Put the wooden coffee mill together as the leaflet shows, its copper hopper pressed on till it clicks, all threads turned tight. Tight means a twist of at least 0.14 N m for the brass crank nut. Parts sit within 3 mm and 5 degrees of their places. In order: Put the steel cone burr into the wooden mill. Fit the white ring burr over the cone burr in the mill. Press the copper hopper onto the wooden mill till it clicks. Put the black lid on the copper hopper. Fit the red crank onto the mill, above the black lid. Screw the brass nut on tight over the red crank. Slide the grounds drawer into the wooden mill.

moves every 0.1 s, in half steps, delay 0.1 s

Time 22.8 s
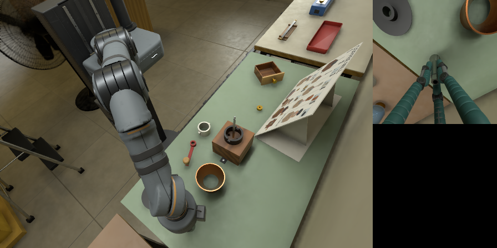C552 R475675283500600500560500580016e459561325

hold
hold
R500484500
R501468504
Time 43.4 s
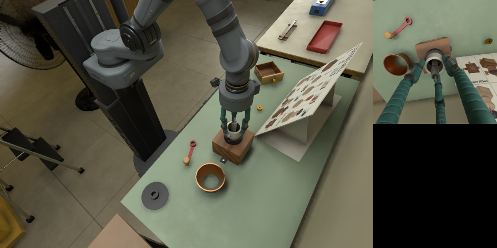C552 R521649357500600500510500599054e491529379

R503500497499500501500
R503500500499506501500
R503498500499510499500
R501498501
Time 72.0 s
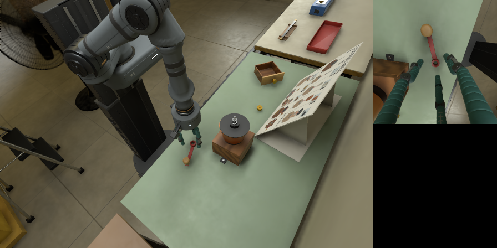C552 R479676364500600499403499475065e471544367

hold
R500500500500500500500
R499500501
hold
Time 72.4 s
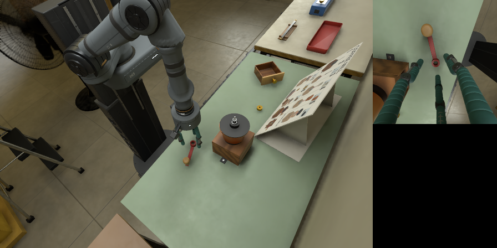C552 R479676364500600499403500475065e471544367

R500504500500500500478
R501520504
R501536510
R500538508
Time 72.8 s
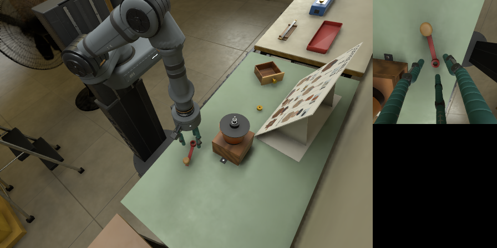C552 R480680365500600499403500475054e471548368

R500532503501500499500
R500518500
hold
hold
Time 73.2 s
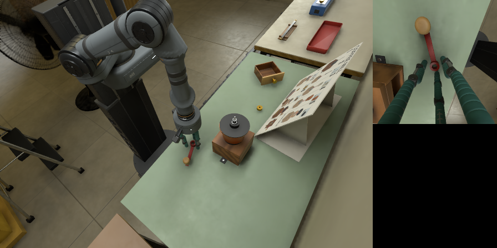C552 R480685365500600500403500475043e471552368

R500500500500500500472
hold
hold
hold
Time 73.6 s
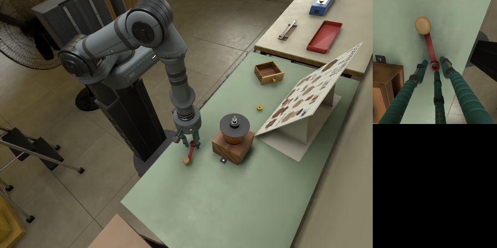C552 R480685365500600500403500475033e471552368

hold
hold
hold
hold
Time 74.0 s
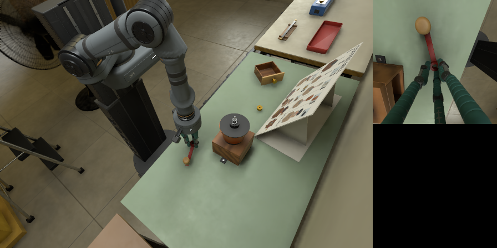C552 R480685365500600500403500475023e471552368

hold
R500500500500500500490
hold
hold
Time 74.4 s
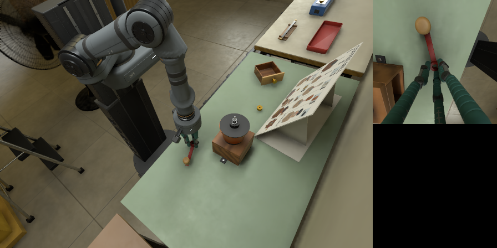C552 R480685365500600500403500475023e471552368

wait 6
R499498501
hold
R500494500e503494500
R500482500e504482501
R501462501500502500500e503460503
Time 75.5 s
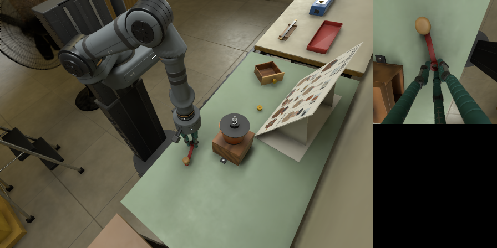C552 R480684365500600500403500475023e471550368

R501438501500506500500
R507422499500512500500
R521414496500518503500
R537410494500520503500e494418514
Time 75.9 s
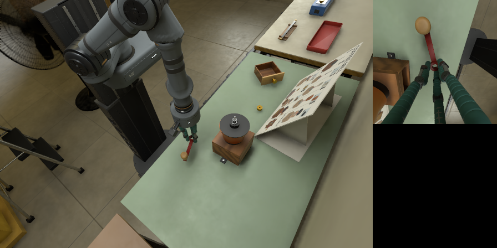C552 R481670365501600501402501482023e473535367

R551410494500524503500e420450530
R561398498503528500500e377476533
R561398504504526496500
R564418493501524496500
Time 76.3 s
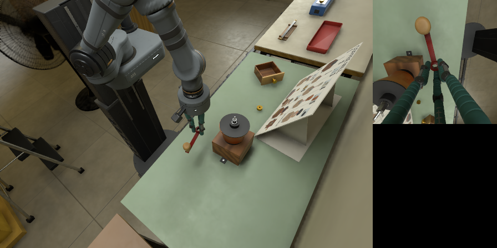C552 R491650362500600499400500499023e458528372

R579430485500526500500
R579432483500524503500
R573432483500524500500
R575442484499522499500
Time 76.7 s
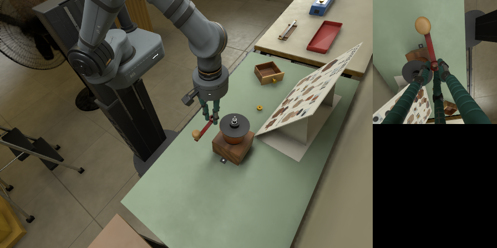C552 R507635360500600500401499517023e462525372

R579468483497518500500
R568498485497514500500
R537524491
R508530494
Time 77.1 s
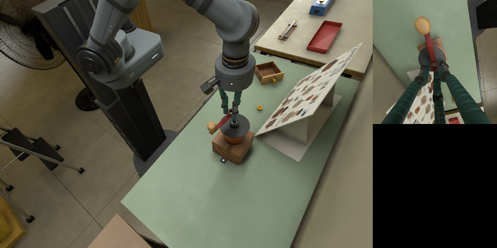C552 R521630357499600500404499529023e471529372

R497518497
hold
hold
R503504500
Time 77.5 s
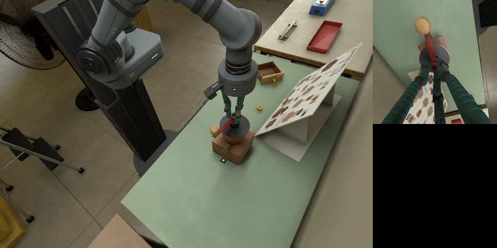C552 R521633357500600499404501529023e472529372

R504506499
hold
R500502500
hold
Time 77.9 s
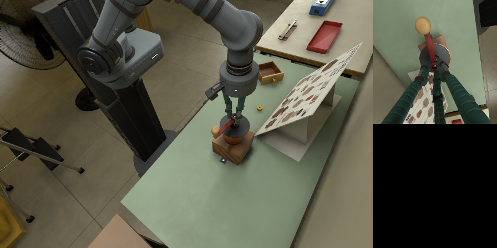C552 R522634357500600499404501529023e472530371

hold
hold
R499500499
R497502497501502501500
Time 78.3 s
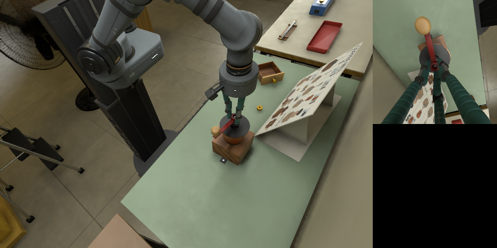C552 R522634357500600499404501529023e472530371

R497506497
R499508499
R500510500
R500510500
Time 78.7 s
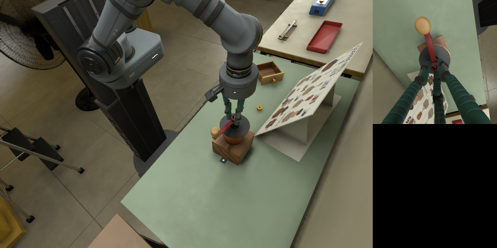C552 R521636357500600500405500530023e473531371

R500512500
R500510500
R500510500
R500508500
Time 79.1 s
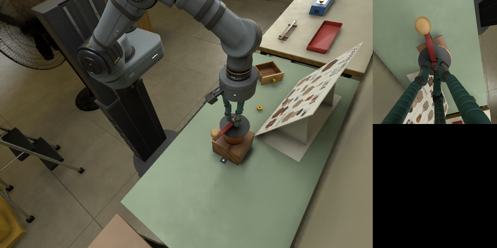C552 R521638357500600500405500530023e474532371

R500506500
hold
hold
R500500500500484500500
R500500500500468500500
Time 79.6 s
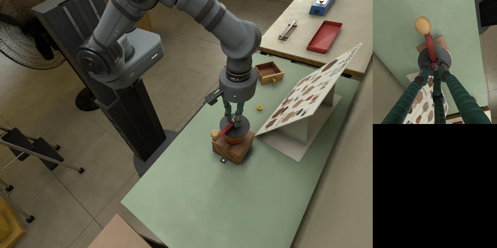C552 R521639357500600500404500529023e474532371

R500500500500462500500
R499500499500466500500
R499500499500478500500
hold
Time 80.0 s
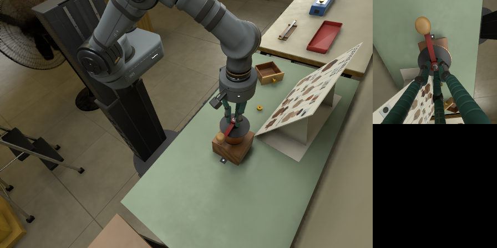C552 R521639357500600500400500503023e474532371

hold
R500500497500500500517
hold
R500500500
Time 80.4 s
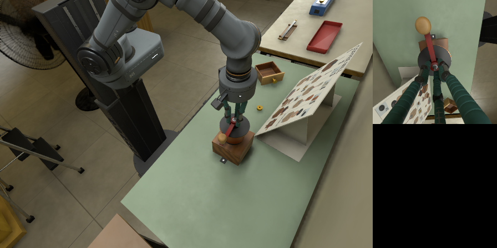C552 R521639356500600500400500502027e474532370

hold
hold
hold
R500496500
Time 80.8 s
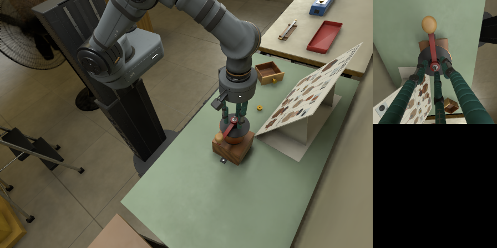C552 R521639357500600500400500502040e474532371

R500476500
R503454503
R516436521500502500500
R531432542500504500525
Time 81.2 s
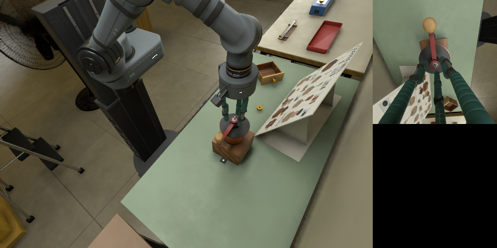C552 R522632357500600500400500502040e472528372

R547446566499506501500
R560470579499508501500e538508544
R566496587500510500500
R563516584501510501500
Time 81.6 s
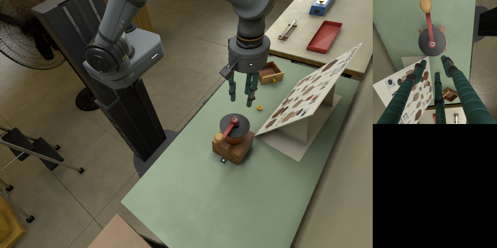C552 R533622371500600500400500507056e479528381

R560536579500508500500
R556554575500508500500
R551568568501510499500
R546578559501510499500
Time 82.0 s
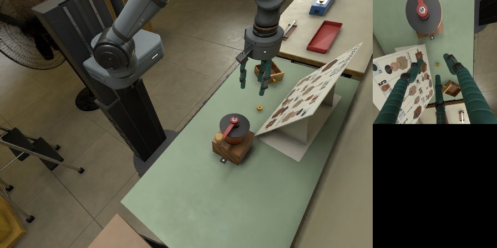C552 R545631388499600500401499514065e492537391

R540586551500510497500
R536592544500510497500
R531596539500510497500
R527600535500508497500e537578522
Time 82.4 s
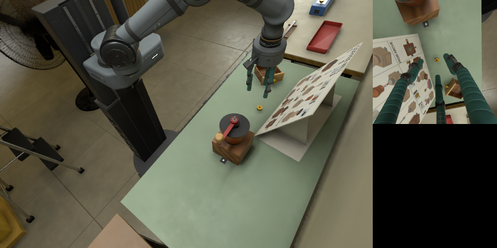C552 R553650399499600500402499522065e503550397

R524600530501508499500
R520596523501506499500
R514578517500504497500
R510554510500504497500
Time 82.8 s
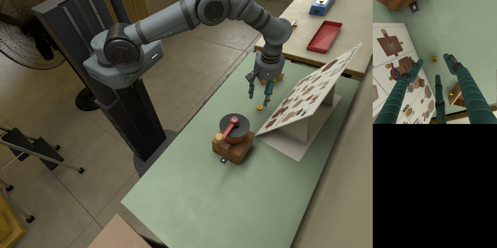C552 R558671406499600500404499527065e510566402

R506526503500502497500
R501508499
hold
hold
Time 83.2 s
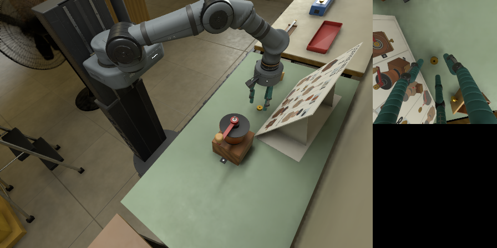C552 R559676406500600500404500528065e510568402

R499522499500500500478
R499542496
R499544496
R500534497
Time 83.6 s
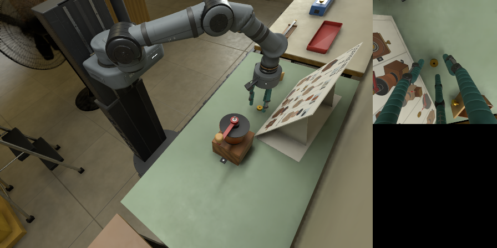C552 R559682406500600500404500528054e512573402

R501518499
hold
hold
R499500499500500500474
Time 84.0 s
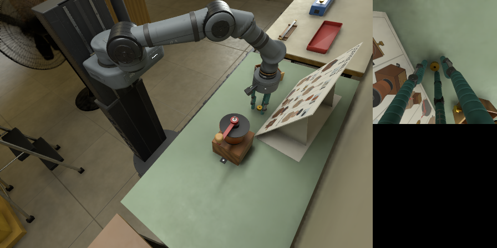C552 R559685406500600500404500528043e512575402

hold
hold
hold
hold
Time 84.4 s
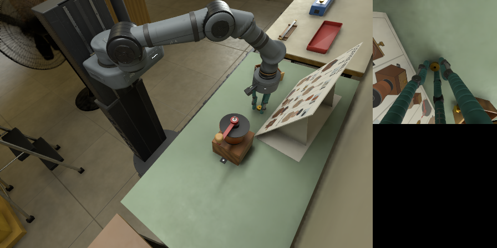C552 R559685406500600500404500528024e512575402

hold
hold
R500500500500500500492
hold
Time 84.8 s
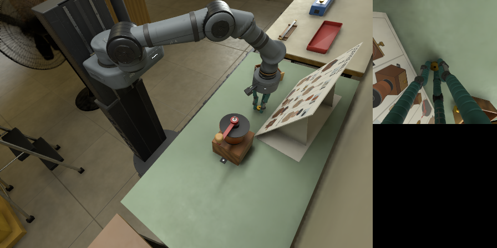C552 R559685406500600500404500528023e512575402

R500500500500500500504
hold
hold
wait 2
R500482500
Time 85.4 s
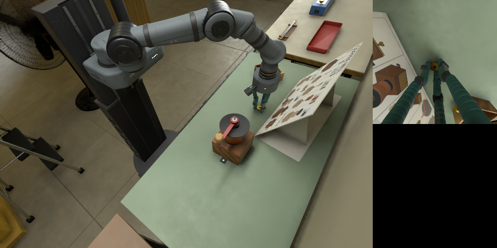C552 R559685406500600500404500528023e512575402

R497462497500498500500
R487440482500492500500
R473426465500484500500
R462418451501478501500
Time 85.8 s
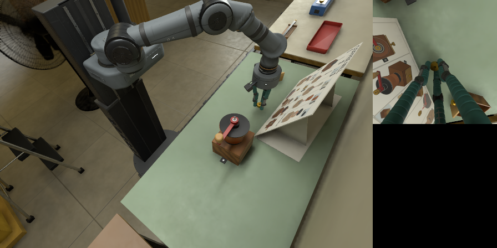C552 R556673402501600500402501522023e508564399

R456416445501474501500
R454416441500470503500
R453416439500468503500
R452418438500466503500
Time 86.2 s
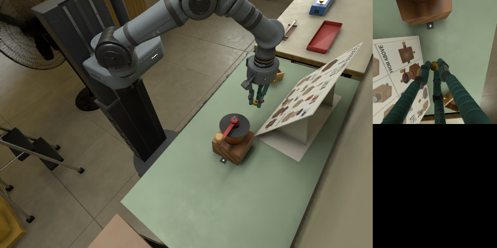C552 R546655390501600500400501501023e497548390

R450420437500466503500
R450422434501466501500e440450458
R450424434500466500500
R447428431499466501500
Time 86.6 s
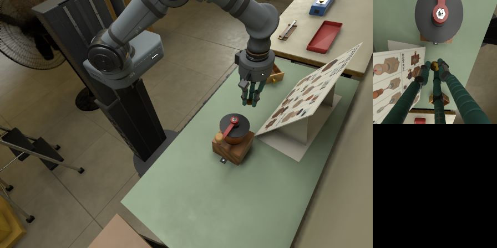C552 R536638376501600501403501476023e483536381

R446432430500468503500
R446444427500472503500
R446462427500478500500
R460494449500484500500
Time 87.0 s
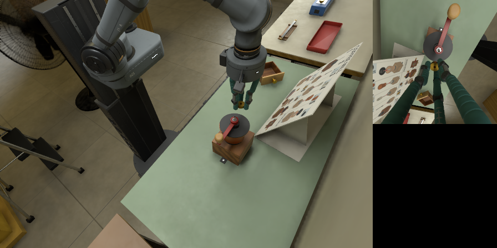C552 R524626360501600500410501456023e471527374

R479522473500490503500
R494526492
hold
R500500500499500499500
